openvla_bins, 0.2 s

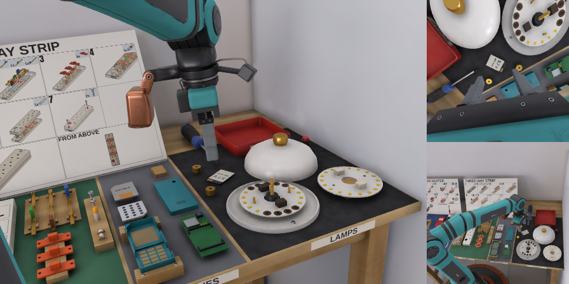R -5 7 735, 14 91 40, 6 40 -92, 62. Camera 369, -7 -92 -39

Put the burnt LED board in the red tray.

153 137 103 128 114 112 193
